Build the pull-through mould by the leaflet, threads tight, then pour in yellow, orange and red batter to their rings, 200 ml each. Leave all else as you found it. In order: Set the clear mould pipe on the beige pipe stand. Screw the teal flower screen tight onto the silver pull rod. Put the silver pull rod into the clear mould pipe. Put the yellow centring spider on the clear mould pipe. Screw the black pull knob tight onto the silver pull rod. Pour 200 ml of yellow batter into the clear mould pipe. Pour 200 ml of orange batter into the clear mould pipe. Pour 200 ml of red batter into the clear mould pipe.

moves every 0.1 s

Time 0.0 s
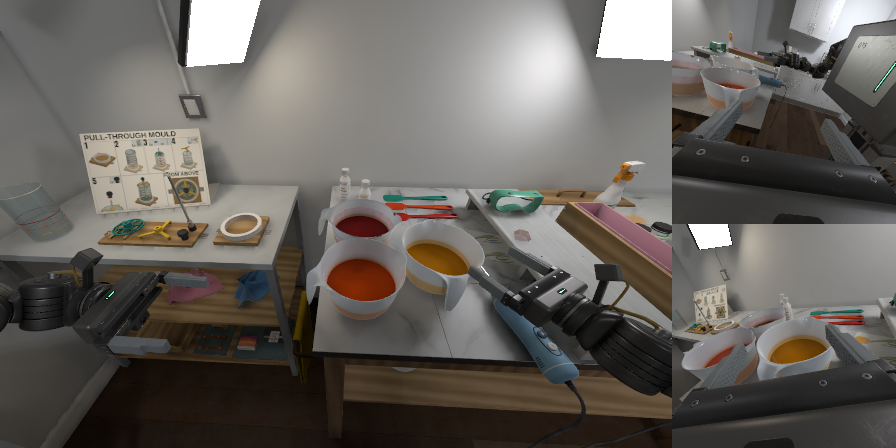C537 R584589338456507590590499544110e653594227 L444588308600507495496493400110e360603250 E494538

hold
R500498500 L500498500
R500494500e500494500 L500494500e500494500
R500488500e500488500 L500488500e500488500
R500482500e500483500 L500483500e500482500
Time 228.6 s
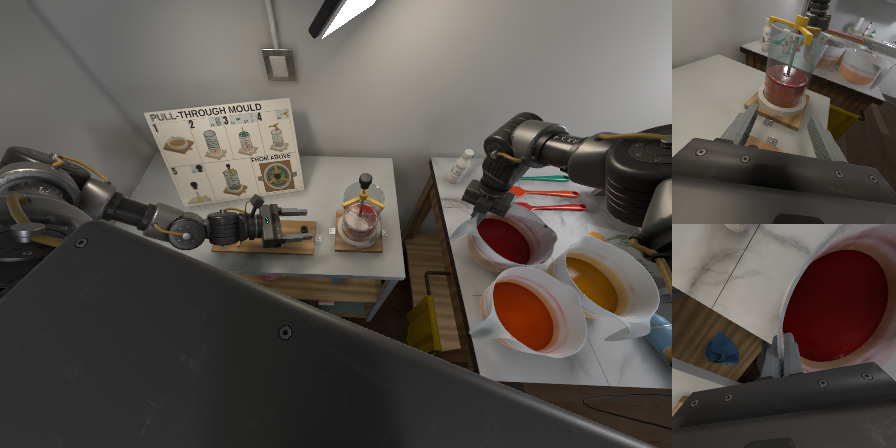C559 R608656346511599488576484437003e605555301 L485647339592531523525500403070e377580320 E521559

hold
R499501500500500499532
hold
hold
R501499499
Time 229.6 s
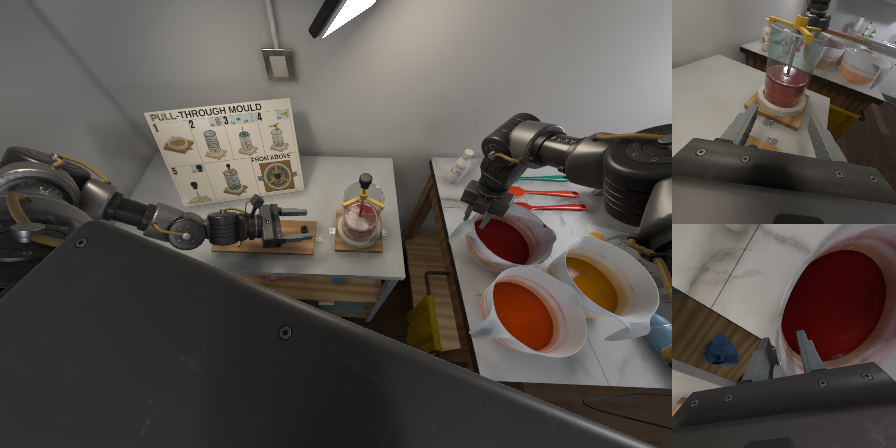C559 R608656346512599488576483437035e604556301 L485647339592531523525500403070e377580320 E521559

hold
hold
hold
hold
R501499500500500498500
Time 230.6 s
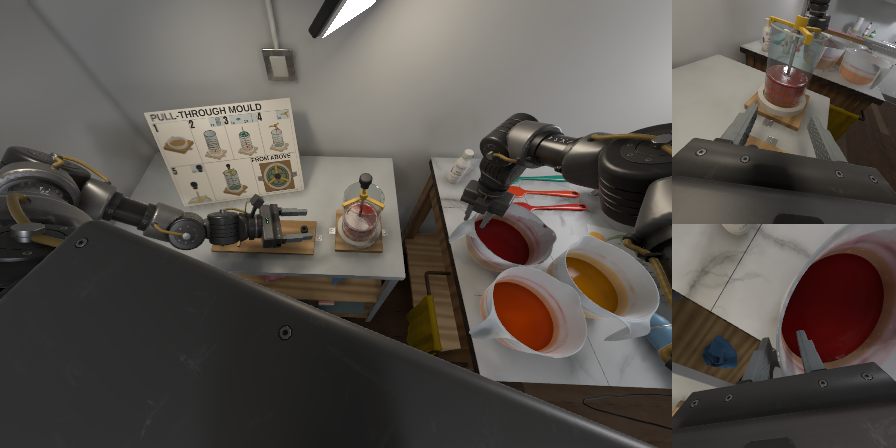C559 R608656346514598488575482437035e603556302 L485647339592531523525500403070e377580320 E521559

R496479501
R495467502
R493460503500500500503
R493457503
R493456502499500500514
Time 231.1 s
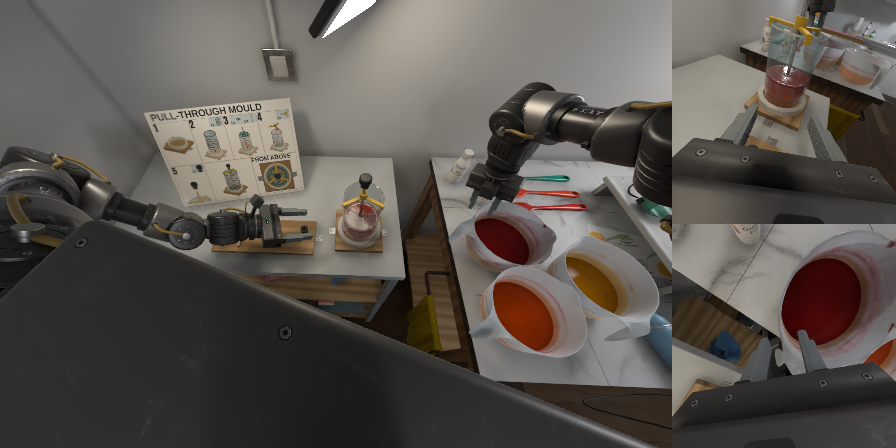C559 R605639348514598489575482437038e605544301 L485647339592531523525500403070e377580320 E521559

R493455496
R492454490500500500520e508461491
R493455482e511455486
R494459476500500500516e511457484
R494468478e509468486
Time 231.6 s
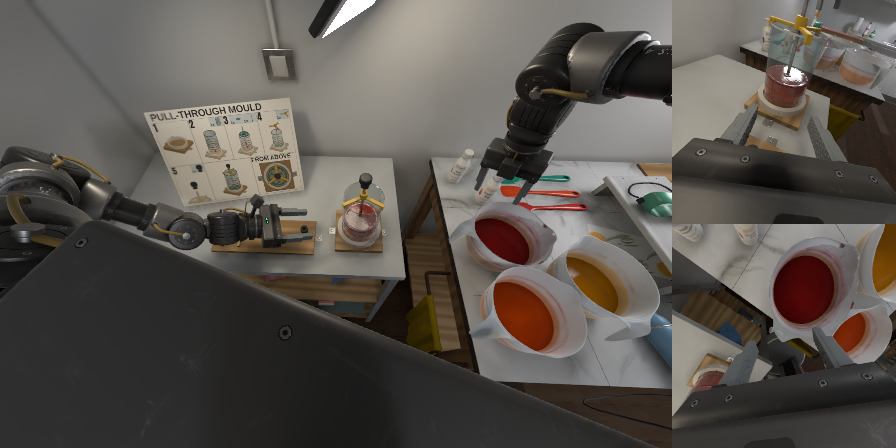C559 R601616341515598489575482437080e609523296 L485647339592531523525500403070e377580320 E521559

R496478484e505477490
R498489492
hold
hold
hold
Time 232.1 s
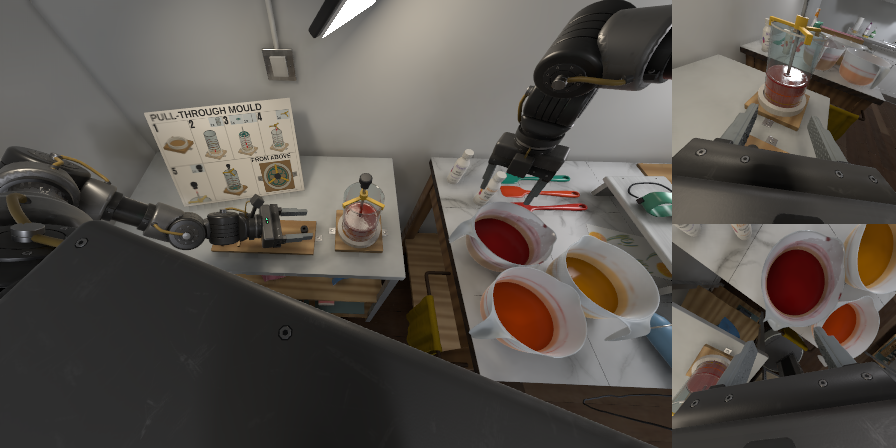C559 R600610337514598489575482437080e611517292 L485647339592531523525500403070e377580320 E521559

hold
hold
hold
hold
hold
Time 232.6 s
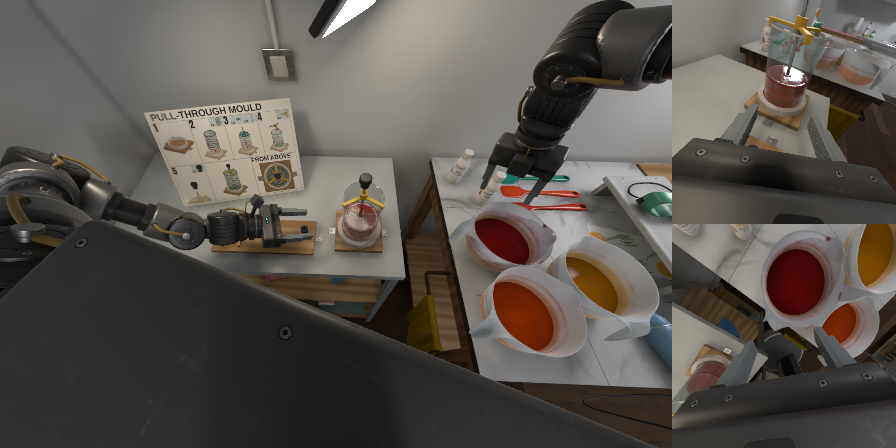C559 R600610337514598489575482437080e611517293 L485647339592531523525500403070e377580320 E521559

hold
hold
hold
hold
hold
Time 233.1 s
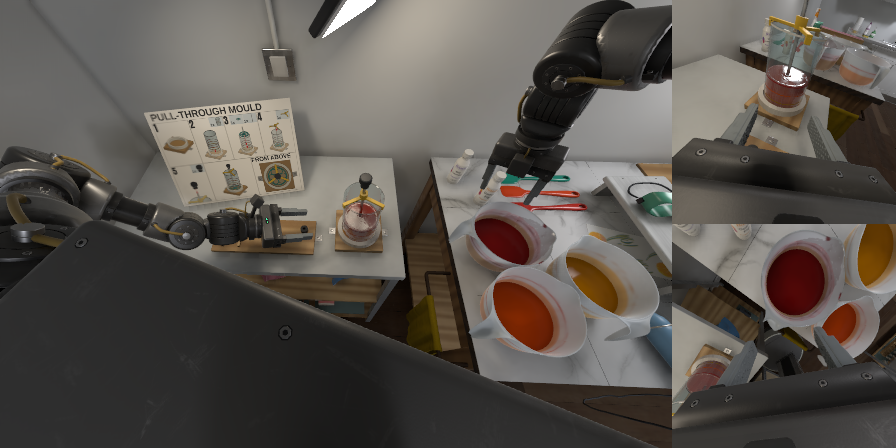C559 R600610337514598489575482437080e611517293 L485647339592531523525500403070e377580320 E521559

hold
hold
hold
hold
hold
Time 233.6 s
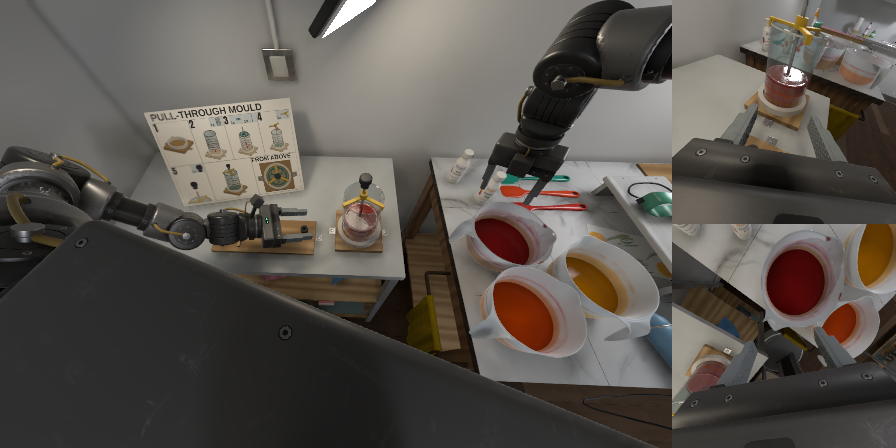C559 R600610337514598489575482437080e611517293 L485647339592531523525500403070e377580320 E521559

done
